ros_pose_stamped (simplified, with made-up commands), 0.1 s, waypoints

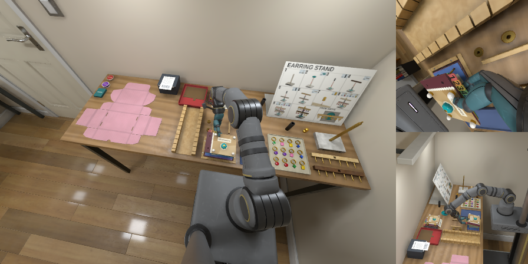R 371 122 67, -96 -27 -5, 5 0 -100, 9, tips 13 31 103, 18 52 105, 4 53 105. Base. Head 9 60. Camera 6 170 709, 50 8 -86, 16 -99 0
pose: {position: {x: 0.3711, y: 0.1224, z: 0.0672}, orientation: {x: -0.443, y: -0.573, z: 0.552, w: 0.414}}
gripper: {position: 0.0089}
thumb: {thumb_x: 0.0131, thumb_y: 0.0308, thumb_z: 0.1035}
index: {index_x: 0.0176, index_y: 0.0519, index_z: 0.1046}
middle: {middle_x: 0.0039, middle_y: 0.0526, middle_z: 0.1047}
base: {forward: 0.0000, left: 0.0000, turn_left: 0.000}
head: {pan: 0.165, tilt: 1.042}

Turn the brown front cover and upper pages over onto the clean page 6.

pose: {position: {x: 0.3688, y: 0.1241, z: 0.0592}, orientation: {x: -0.446, y: -0.559, z: 0.566, w: 0.410}}
gripper: {position: 0.0000}
thumb: {thumb_x: 0.0149, thumb_y: 0.0477, thumb_z: 0.0967}
index: {index_x: 0.0174, index_y: 0.0397, index_z: 0.0998}
middle: {middle_x: 0.0037, middle_y: 0.0465, middle_z: 0.1021}
base: {forward: 0.0003, left: 0.0006, turn_left: 0.000}
head: {pan: 0.161, tilt: 1.041}
